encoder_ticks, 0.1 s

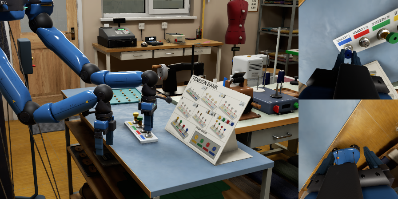R joints -9 23 91 0 -114 9, 556 -140 47, 0 0 -100, 0 -100 0, 94. L joints -12 47 52 0 -99 -168, 675 88 64, 0 0 -100, 0 100 0, 24. Torso joints 690. Base. Camera 1086 -1371 652, -26 92 -29, 96 27 1
1944,2311,3082,2048,751,2152,94,1911,2583,2640,2047,918,140,24,690,0,0,2048

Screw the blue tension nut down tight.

1945,2311,3081,2048,751,2151,94,1910,2584,2638,2047,919,138,39,690,0,0,2048
